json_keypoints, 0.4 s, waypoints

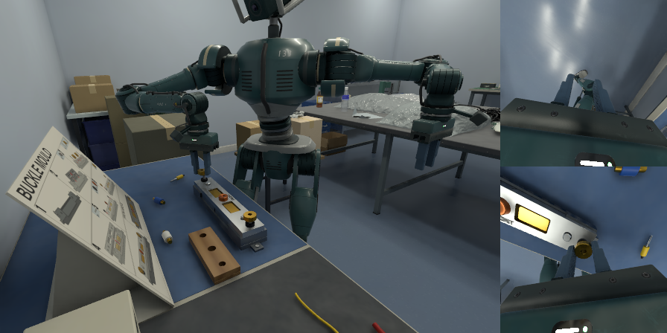R 326 -152 882, 0 0 -100, 0 -100 0, 29. L 218 472 930, 0 0 -100, 76 -64 0, 35. Base. Camera 992 256 1188, -88 -32 -36, -34 94 -3
{"right": {"points": [326.1, -152.5, 1002.4, 325.6, -127.6, 882.5, 325.7, -176.3, 882.3]}, "left": {"points": [218.1, 471.4, 1049.8, 239.2, 453.7, 929.8, 196.9, 489.3, 929.8]}, "base": [0.0, 0.0, 0.000]}

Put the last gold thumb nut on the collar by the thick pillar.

{"right": {"points": [326.3, -147.8, 1001.4, 326.1, -137.2, 881.4, 326.2, -157.5, 881.4]}, "left": {"points": [218.3, 471.3, 1049.7, 239.4, 453.7, 929.7, 197.1, 489.3, 929.8]}, "base": [0.1, 0.2, 0.000]}
